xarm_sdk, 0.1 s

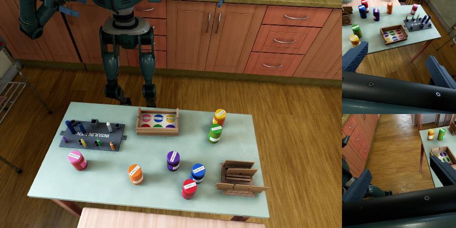R 349 -95 432, 3 92 -40, 100 -1 4, 110. L 310 453 450, 70 -46 -54, -55 -84 1, 110. Base. Camera 1278 286 909, -60 1 -80, 0 100 1
right.set_servo_cartesian([348.6, -94.8, 432.4, 173.5, -66.5, 95.3])
right.set_gripper_position(850)
left.set_servo_cartesian([310.2, 453.4, 450.5, 178.9, -57.5, -32.2])
left.set_gripper_position(850)
base.move(0.0, 0.0, 0.0)

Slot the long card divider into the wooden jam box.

right.set_servo_cartesian([348.9, -94.9, 432.8, 173.6, -66.5, 95.3])
left.set_servo_cartesian([310.3, 453.4, 450.8, 178.9, -57.5, -32.2])
base.move(0.1, 1.0, -0.1)
